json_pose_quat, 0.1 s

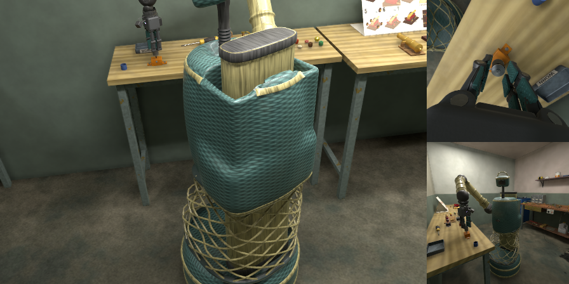R 670 -23 945, 1 0 -100, 100 -8 0, 33. Base. Camera -1001 741 1631, 69 -44 -57, -57 -82 -6
{"arm": {"position": [0.670, -0.023, 0.945], "rotation": [0.000, -0.736, -0.677, -0.004], "gripper": 0.033}, "base": [0.000, 0.000, 0.000]}

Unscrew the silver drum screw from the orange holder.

{"arm": {"position": [0.670, -0.023, 0.946], "rotation": [-0.001, -0.856, -0.517, -0.004]}}
